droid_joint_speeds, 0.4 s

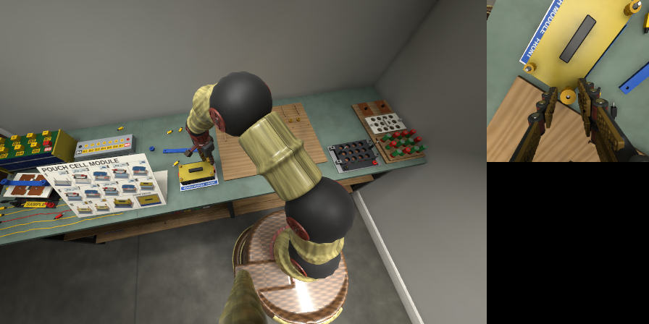R joints -35 21 37 88 0 34 81, 494 322 96, 0 0 -100, 72 69 0, 33. Torso joints 272. Camera 40 190 942, 45 -5 -89, -9 -100 0

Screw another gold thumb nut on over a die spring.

[0.01, -0.09, -0.04, 0.04, 0.00, 0.10, -0.03, 0.75, 0.000]
